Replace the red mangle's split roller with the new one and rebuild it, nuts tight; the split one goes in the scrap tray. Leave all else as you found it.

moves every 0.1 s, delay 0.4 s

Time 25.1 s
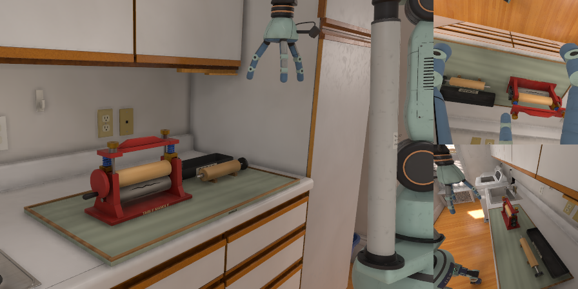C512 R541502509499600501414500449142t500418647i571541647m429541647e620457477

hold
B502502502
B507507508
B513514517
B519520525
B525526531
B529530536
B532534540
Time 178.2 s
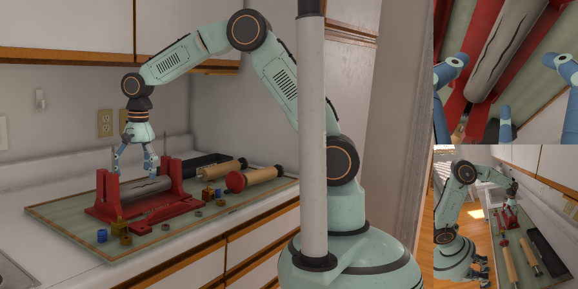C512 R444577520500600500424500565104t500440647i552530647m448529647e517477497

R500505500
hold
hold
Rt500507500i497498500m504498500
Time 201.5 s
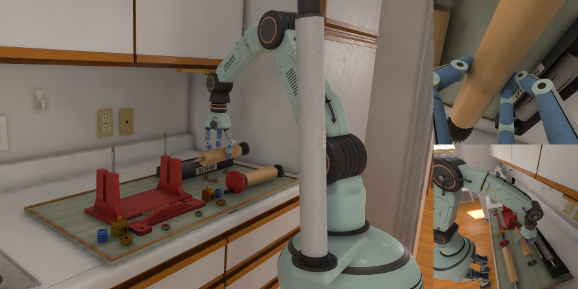C512 R503572582500600501424499565027t500448646i504504645m495504645e542472518

R498467456
R498467456
R495469456
R488472458
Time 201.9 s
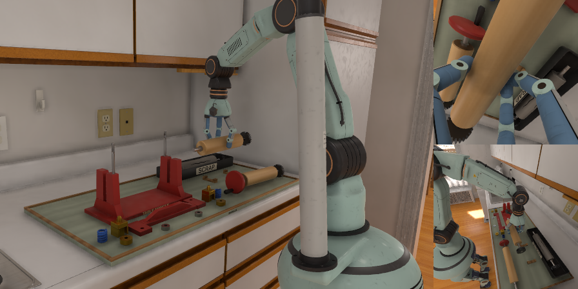C512 R501557561500600501424499565027t500448646i504504645m495504645e551462498

R476479461
R464487467
R455496475
R450502481
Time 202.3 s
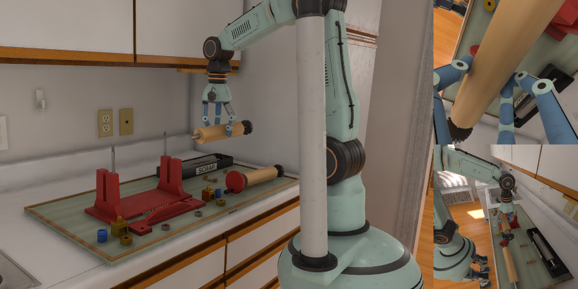C512 R500546544500600501424499565027t500448646i504504645m495504645e559458487

R448505485
R447506485
R447506485
R448507485
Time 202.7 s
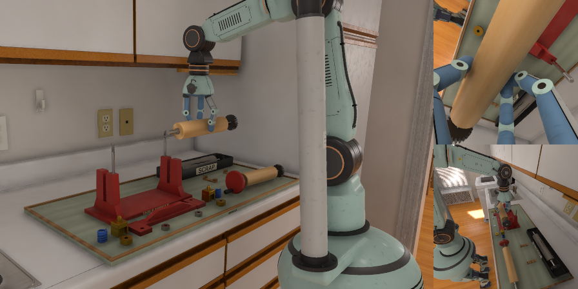C512 R481542530500600500424500565027t500448646i504504645m495504645e554459488

R451512486
R455519487500500500500
R468529491
R481537495
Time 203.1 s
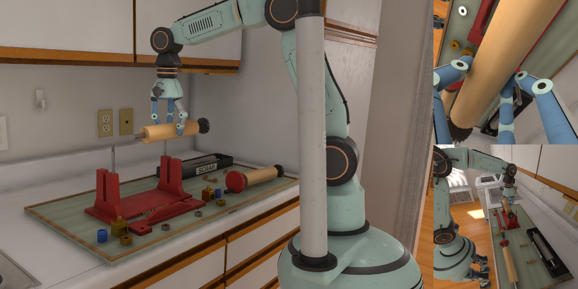C512 R458545524500600500424500565027t500448646i504504645m495504645e537465493

R493532499
R499522500
R501510500
hold
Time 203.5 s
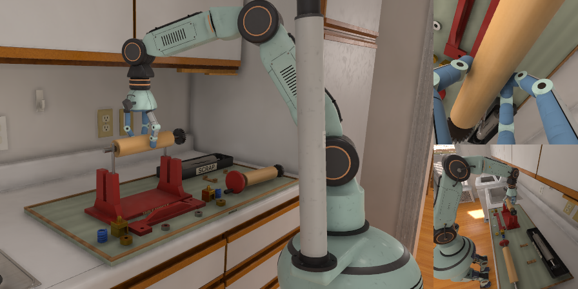C512 R444557520501600500424500565027t500448646i504504645m495504645e524472494

hold
hold
R500501501
R500504501499500501500
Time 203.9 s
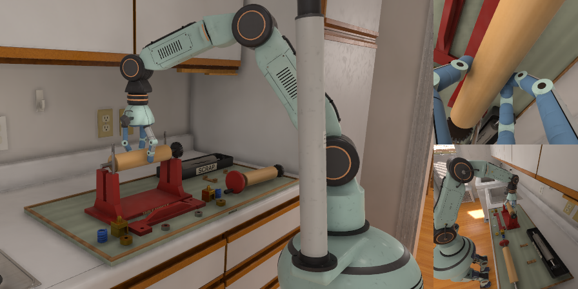C512 R444563520500600500424500565027t500448646i504504645m495504645e522474495

R500507501
R500507501
R500508501
R500509500
R501512500
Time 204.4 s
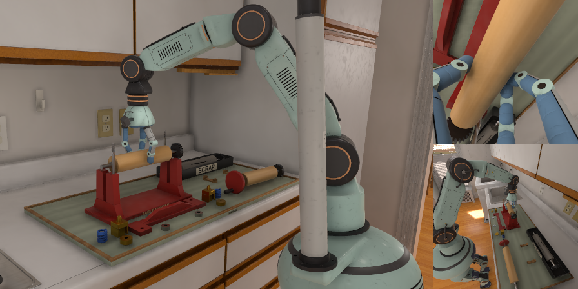C512 R444564520499600500424500565027t500448646i504504645m495504645e522474495

R501515500
R500519501
R500521500
R500520500
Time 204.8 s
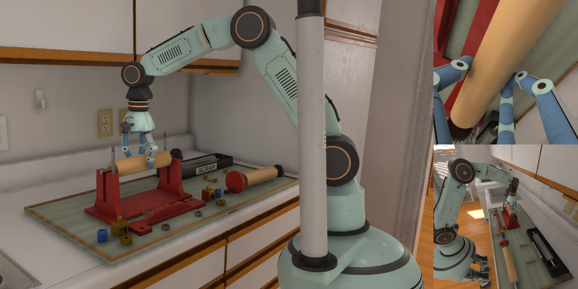C512 R443568521499600499424500565027t500448646i504504645m495504645e521475496

R500520500
R500518500
R500515500
R500511500
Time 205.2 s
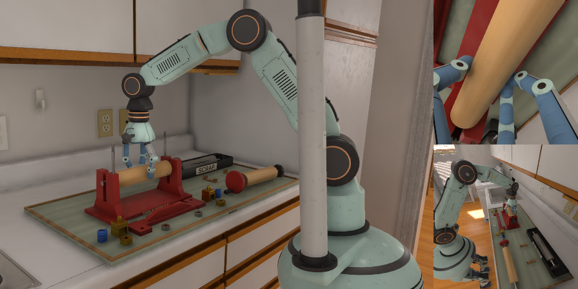C512 R444577521499600499424500565027t500448646i505504645m495504645e518477497

R500508501
R500504500
hold
hold
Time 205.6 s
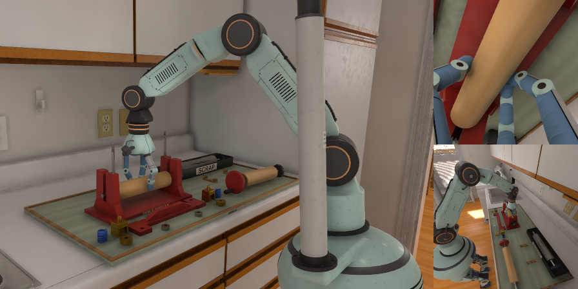C512 R444585521499600499424500565027t500448646i505504645m495504645e516479498

R500501500t500536491i465478464m535479464
Rt500528497i479486484m521486484
Rt500500505i520510507m480510507
Rt500474502i562534503m445530505
Rt500471499i565535500m441532502
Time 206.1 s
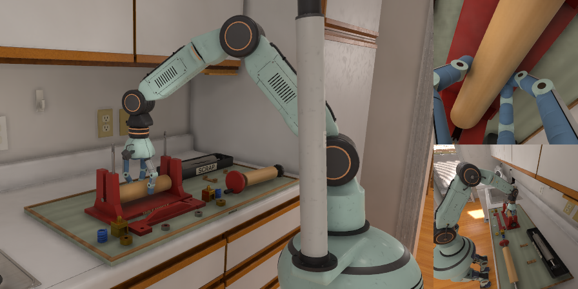C512 R444587521499600499424500565028t500448646i505504646m495504645e515480498

Rt500475496i546525496m454526497
Ri521512493m474515493
Rt500498499
R500500500t500499500m494503497
hold
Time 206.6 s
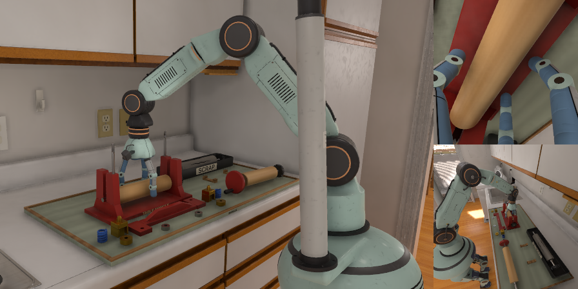C512 R444587521499600499424500565121t500423648i558534652m447531652e515480498

hold
Rt500501500
hold
hold
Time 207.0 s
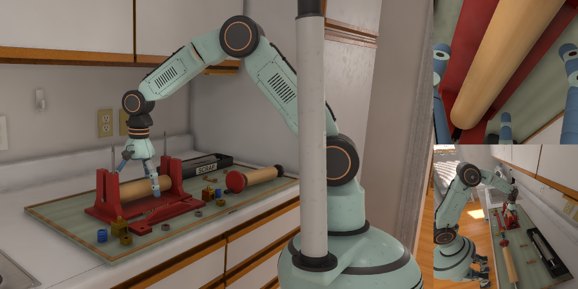C512 R444587521499600499424500565142t500418647i571541647m430541647e515480498

hold
R500492500
R500482500t500505500i495497500m505497500
R500473500t500512500i490494500m511494500
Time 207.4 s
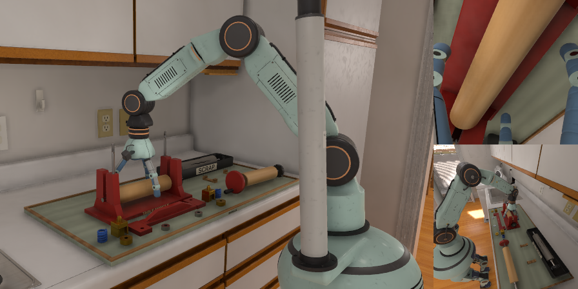C512 R444587521499600499424500565142t500418647i571541647m429541647e515480498

R500466500t500512500i490494500m510494500
R500457500t500510500i491495500m509495500
R500451500t500506500i491495500m509495500
R500446501t500505500i492496500m504498500
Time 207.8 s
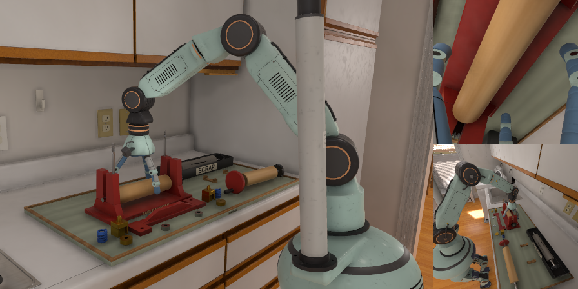C512 R444582521499600499424500565141t500421647i568539647m432539647e517478497

R503447503t500505500i497498500m504498500
R514454509t500502500m501500500
R527463517t500506501i487492500m515491500
R538477524t500501500i498499500m502499500
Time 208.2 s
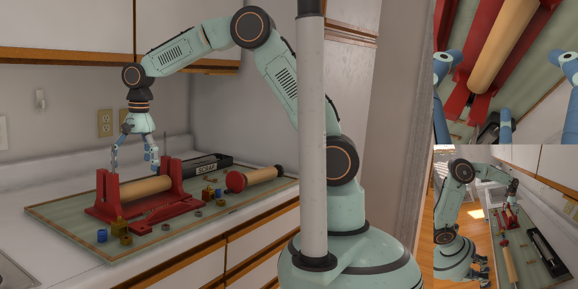C512 R444562521499600499424500565113t500434647i556532647m445532647e523473495

R544489528t500507500i491495500m509494500
R545494529t500500499i505503499m495503499
R546495529
R547496530
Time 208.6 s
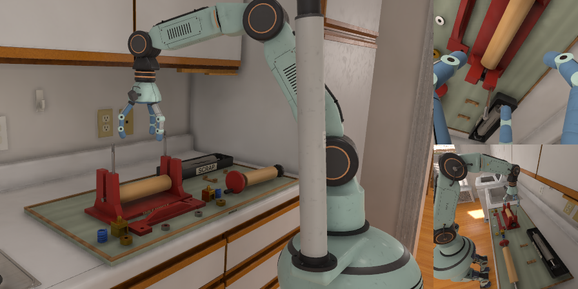C512 R452544526499600499424500565098t500439647i548528647m452528647e534467494

R546498530
R545502529
R544508528
R543516528
